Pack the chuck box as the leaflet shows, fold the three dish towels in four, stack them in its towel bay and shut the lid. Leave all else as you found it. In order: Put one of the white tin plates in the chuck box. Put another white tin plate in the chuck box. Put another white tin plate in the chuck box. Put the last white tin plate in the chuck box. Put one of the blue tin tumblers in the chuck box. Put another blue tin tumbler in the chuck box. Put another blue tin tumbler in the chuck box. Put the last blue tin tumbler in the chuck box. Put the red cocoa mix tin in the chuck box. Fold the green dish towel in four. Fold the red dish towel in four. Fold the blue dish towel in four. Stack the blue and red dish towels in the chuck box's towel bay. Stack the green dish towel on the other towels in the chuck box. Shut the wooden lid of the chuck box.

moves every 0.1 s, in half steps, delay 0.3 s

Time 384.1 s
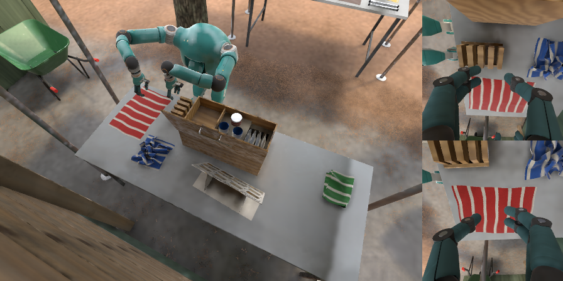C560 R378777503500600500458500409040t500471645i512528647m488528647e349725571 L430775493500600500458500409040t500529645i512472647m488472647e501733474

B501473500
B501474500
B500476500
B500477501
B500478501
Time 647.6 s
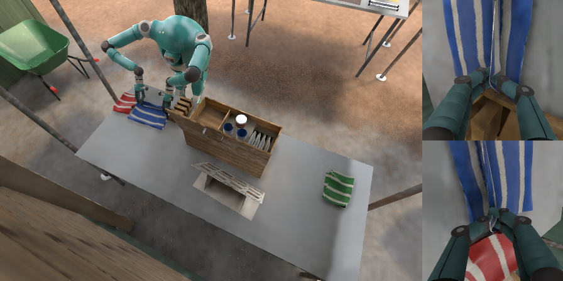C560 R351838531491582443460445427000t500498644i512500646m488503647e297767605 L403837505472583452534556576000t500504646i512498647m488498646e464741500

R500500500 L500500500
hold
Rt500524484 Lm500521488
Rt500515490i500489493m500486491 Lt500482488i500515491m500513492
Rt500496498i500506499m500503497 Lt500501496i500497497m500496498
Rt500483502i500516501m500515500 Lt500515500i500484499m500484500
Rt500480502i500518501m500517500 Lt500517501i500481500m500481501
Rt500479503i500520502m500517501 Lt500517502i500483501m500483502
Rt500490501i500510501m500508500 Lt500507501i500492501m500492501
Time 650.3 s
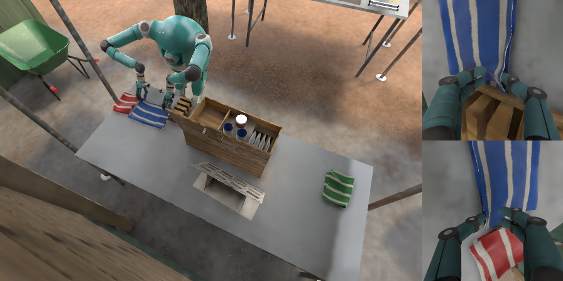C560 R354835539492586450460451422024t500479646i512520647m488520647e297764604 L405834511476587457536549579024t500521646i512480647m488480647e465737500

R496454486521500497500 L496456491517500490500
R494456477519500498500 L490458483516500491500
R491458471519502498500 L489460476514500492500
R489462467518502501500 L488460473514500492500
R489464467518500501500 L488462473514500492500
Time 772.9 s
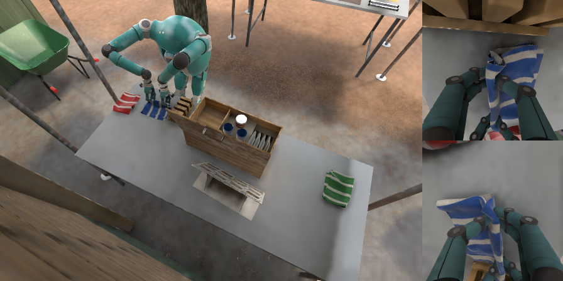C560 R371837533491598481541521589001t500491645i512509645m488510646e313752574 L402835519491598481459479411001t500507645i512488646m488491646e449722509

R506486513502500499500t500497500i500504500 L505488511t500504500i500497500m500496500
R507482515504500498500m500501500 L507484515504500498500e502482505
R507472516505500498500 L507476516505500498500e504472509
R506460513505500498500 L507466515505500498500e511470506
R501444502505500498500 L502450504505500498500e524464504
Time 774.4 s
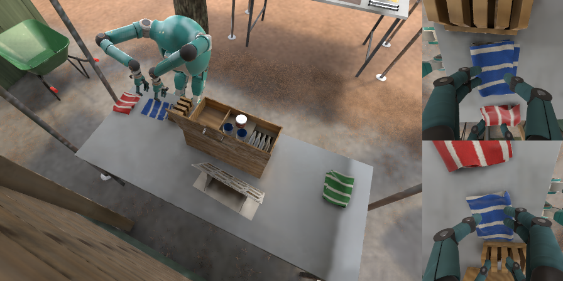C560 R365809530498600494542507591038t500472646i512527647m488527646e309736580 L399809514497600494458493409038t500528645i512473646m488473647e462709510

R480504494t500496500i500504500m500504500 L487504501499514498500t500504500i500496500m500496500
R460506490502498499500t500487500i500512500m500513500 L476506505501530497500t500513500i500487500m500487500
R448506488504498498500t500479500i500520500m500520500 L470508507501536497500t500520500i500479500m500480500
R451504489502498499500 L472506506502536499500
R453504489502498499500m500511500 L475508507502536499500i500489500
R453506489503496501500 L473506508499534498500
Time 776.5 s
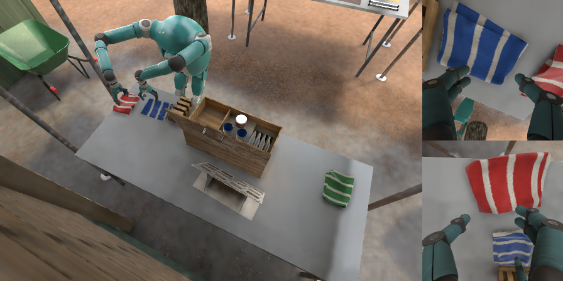C560 R323818520500600500535500594079t500451646i512547647m488548647e302742590 L374818521500600500400500498079t500549646i512452647m488453647e441729511

R469530490501498502500 L475534503498532501500
R481520493 L486522502498520501500
hold
R498498501498500501500 L500500500
hold
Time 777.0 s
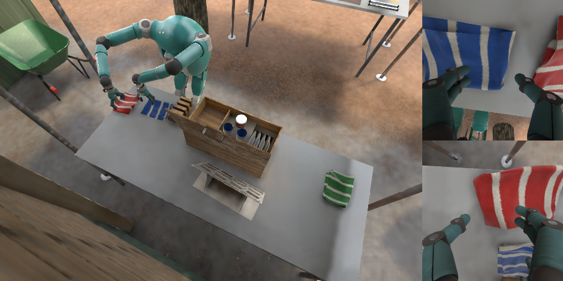C560 R314827517500600501533499594079t500451646i512547647m488548647e303748588 L367827522501600500405501530079t500549646i512452647m488453647e434738513

hold
R501520502e501502497 L503516501e498504501
R502536504500498500500 L505532502503500501500e498512501
R502544505 L505540502e499522498
R501542506 L506538499
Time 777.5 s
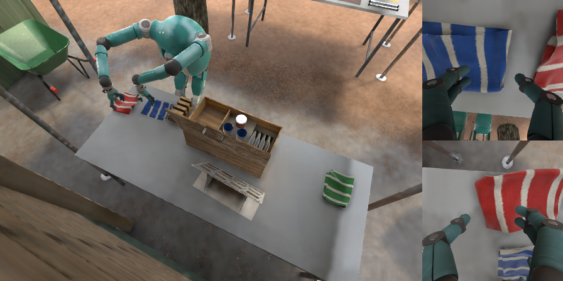C560 R313827517500600500533500595079t500451646i512547647m488548647e303748588 L366828522500600499405501533079t500549646i512452647m488453647e433739513

R503542507 L505534502
R501528502499498498500 L503522501
R501524502 L503518501
R500518500 L500514500
R500512500 L498510501
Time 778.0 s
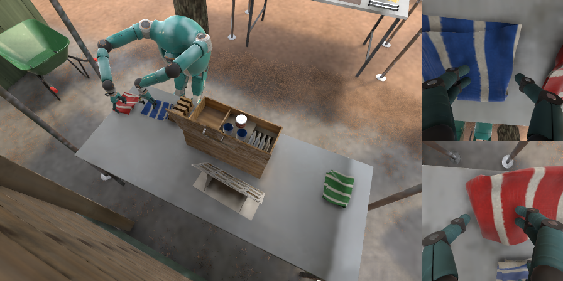C560 R314838518500600500532500595079t500451646i512547647m488548647e303752587 L368837522500600501406500533079t500549646i512452647m488453647e433744513

R498512501 L500510500
L500508500
hold
Ri500501500
hold
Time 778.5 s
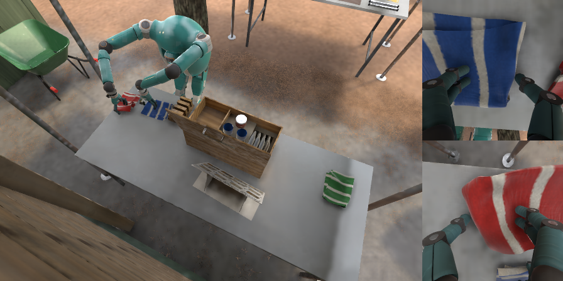C560 R314842519501600500531500595080t500451646i512547647m488549646e303755587 L368840522500600500405500533079t500549646i512452646m488452647e432746514

Rm500499500
Rt500505500i500495500m500494500 Lt500494500i500506500m500505500
hold
Ri500495500 Lm500505500
R500506500i500495501m500494501 Lt500496500i500506500m500506500
Rt500502500i500495501m500494501 Lt500496500
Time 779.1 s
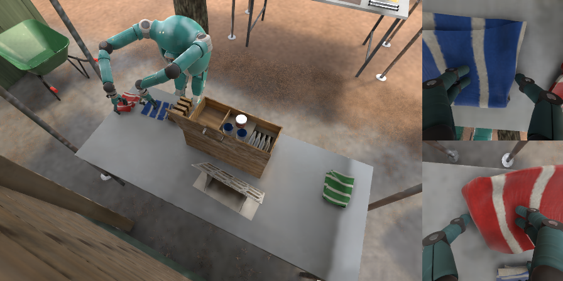C560 R314842519501600501531499595079t500452646i512547646m488548646e304755587 L368840522501600500405501533078t500548646i512452646m488452646e432746514

Rt500504500i500495501 Lt500496500i500506501m500506501
Rt500504500i500495500m500495500 Lt500496500i500506501m500505501
Rt500505500i500495500m500495500 Lt500495500m500505501
Rt500505500i500495500m500495500 Lt500495500i500505500m500505500
Rt500505500i500495500m500495500 Lt500495500i500505500m500505500
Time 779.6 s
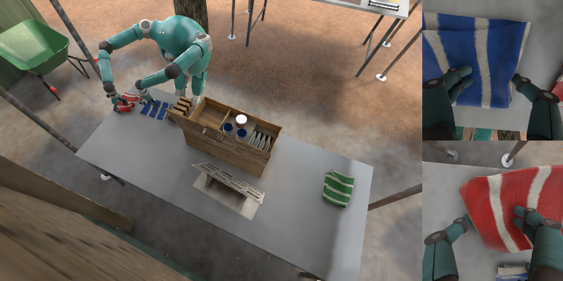C560 R314842519501600501531499595069t500457646i512543647m488544646e304755587 L368840522501600500405501533066t500540646i512457646m488457646e432746514

Rt500505500i500495500m500495500 Lt500495500i500505500m500505500
Rt500505500i500495500m500495500 Lt500495500i500505500m500505500
Rt500505500i500495500m500495501 Lt500495500i500505500m500505500
Rt500505500i500495500m500495501 Lt500495500i500505500m500505500
Rt500505500i500495500 Lt500495500i500505501
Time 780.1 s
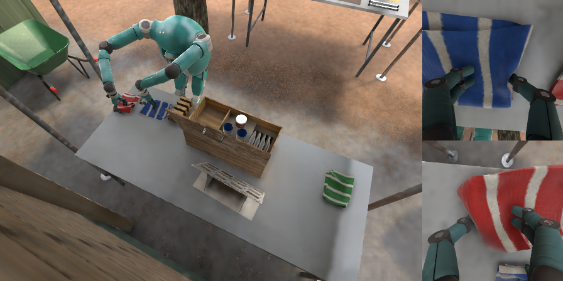C560 R314842519501600501531499595059t500464646i512539647m488540646e304755587 L368840522501600500405501533056t500534646i512461646m488461646e432746514

Rt500505500i500495500m500495500 Lt500495500m500505501
Rt500505500i500495500m500495500 Lt500495500i500505501
Rt500505500i500495500m500495500 Lt500495500i500505500m500505500
Rt500505500i500495500m500495500 Lt500494500i500505500m500505500
Rt500505500i500495500 Lt500495500i500505500m500505500
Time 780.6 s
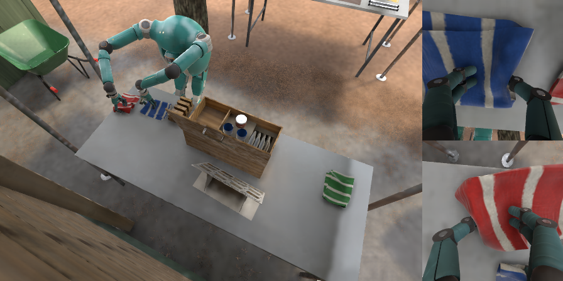C560 R314842519501600501531499595048t500471646i512535646m488537646e304755587 L368840522501600500405501533045t500527646i512465646m488465646e432746514

Rt500505500i500495500m500495500 Lt500494500i500505500m500505500
Rt500505500i500495500 Lt500494500i500505500m500505500
Rt500506500i500495500m500496501 Lt500494500i500505500m500505500
Rt500506500i500495500m500496501 Lt500494500i500505500m500505500
Rt500506499i500495500m500496500 Lt500494500m500505500
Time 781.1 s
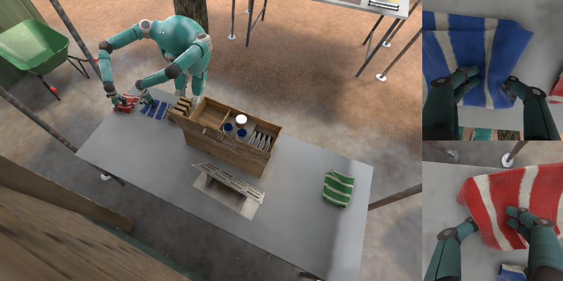C560 R314842519501600501531499595036t500478646i512530646m488533646e304755587 L368840522501600500405501533033t500520646i512469646m488469647e432746514

Rt500506500i500495500m500495500 Lt500494499i500505500m500505500
Rt500505500i500495500m500495500 Lt500494499m500505500
Rt500505500i500495500 Lt500494499i500504500m500505500
Rt500506499i500495500m500496500 Lt500495500i500504500m500505500
Ri500495500m500496500 Lt500496500m500505500
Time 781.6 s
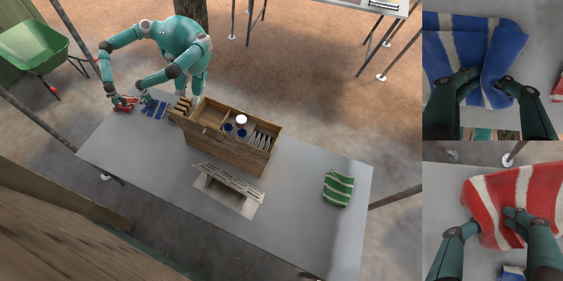C560 R314842519501600500531499595024t500486645i512525646m488529646e303755587 L368840522501600500405501533019t500511646i512474646m488475646e432746514

Rt500505500i500495500m500496500 Lt500495500i500504500m500505500
Rt500505500i500495500 Lt500494500m500505500
Ri500495500m500496501 Li500504500m500505500
Rt500506500i500494500 Lt500499499m500502500
Rm500495500 Lt500494497i500503500m500505499
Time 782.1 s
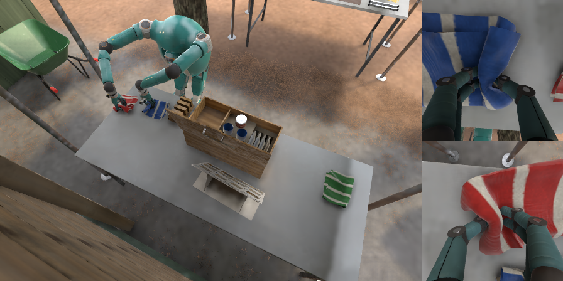C560 R314842519501600500531499595014t500492645i512521647m488525646e303755587 L368840522500600500405500533011t500506646i512477646m488479647e432746514

Rt500505499i500493499m500494500 Lt500487494i500508498m500510497
Rt500502498i500493499m500499499 Lt500482490i500512496m500514495
Ri500493499 Lt500482490m500514495
Rt500501499
Rt500506497i500496498m500496499
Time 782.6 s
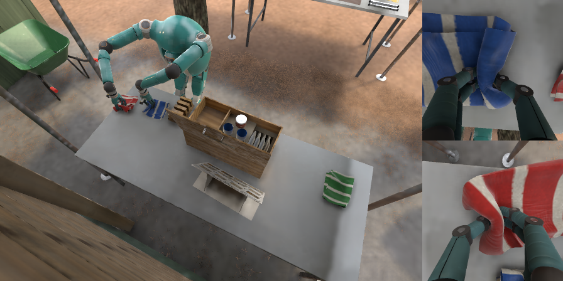C560 R314842519501600500531500595008t500495647i512517647m488524647e303755587 L368840522500600500405500533007t500503646i512478646m488480647e432746514

Rt500512495i500491497m500492499
Rt500518491i500487495m500488497
R498508501t500517491i500487495m500488497
hold
hold
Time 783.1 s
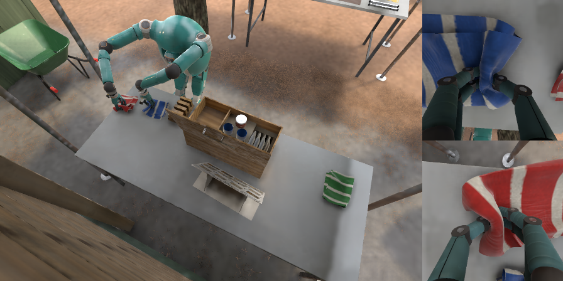C560 R314842519501600500531500595003t500497645i512515647m488521646e303755587 L368840522500600500405500533003t500501645i512479646m488481646e432746514

hold
R501496502 L502496499
R502484504 L504484498
R502472504 L505474498i500511497
R503466503 L505468498
R508462503 L506462495500498500500t500485492
R511458506 L511458495
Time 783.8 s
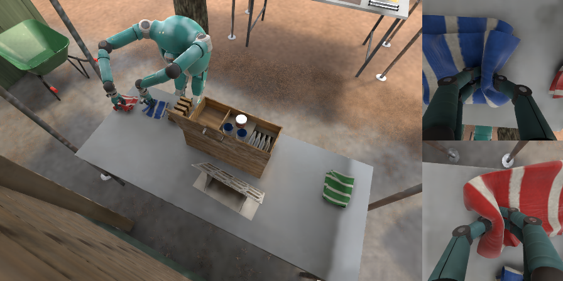C560 R314840519501600500531500595001t500498645i512515647m488518645e303754588 L368838522500600500405500533002t500501645i512480646m488482646e433745513

R515454509500502500500e495468509 L516452493500498500500
R522452510 L521452493500496500500
R523450512500502500500 L522450490
R522450510 L522450490502498499500
R522448510502502499500 L520448491502496499500
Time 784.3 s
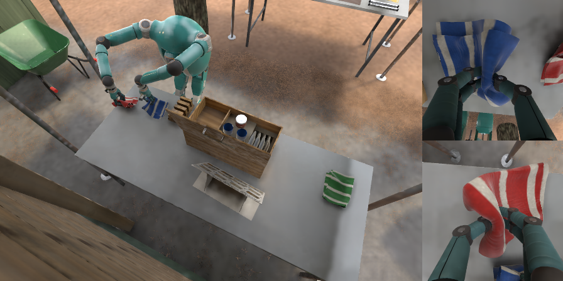C560 R317828521500600500532500595001t500498645i512515647m488518645e301748590 L371826520500600500405500531002t500500645i512480646m488482646e437737511

R524450509502502499500 L520450491
R522450510 L520450491500498500500e528460498
R520450511500502500500 L522450490500496500500
R522448510 L522450490
R521454508 L521454493
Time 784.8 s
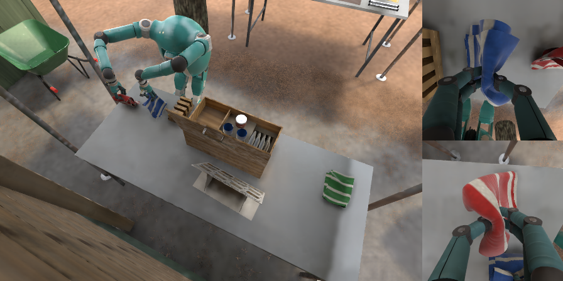C560 R323814523500600500533500594001t500498645i512515647m488518645e301741593 L377812518500600501404500528002t500500645i512480646m488482646e445728509

R513470505 L511470495500498500500
R503490503502502499500 L504490498
hold
hold
hold
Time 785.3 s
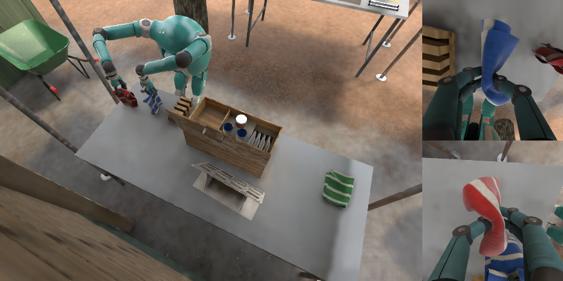C560 R328803525500600500534500594001t500498645i512515647m488518645e300735595 L382802516499600500403499526002t500500645i512480646m488482646e452719508

hold
hold
hold
hold
hold
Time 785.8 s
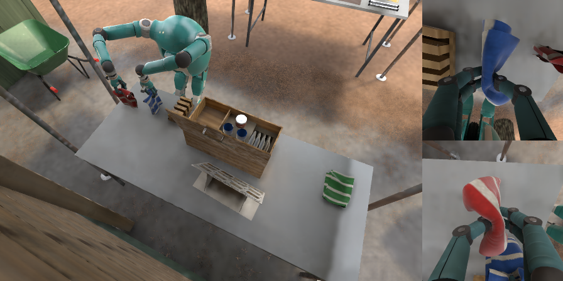C560 R328803525500600500535500594001t500498645i512515647m488518645e301735594 L382802516499600500403499526002t500500645i512480646m488482646e452719508

hold
hold
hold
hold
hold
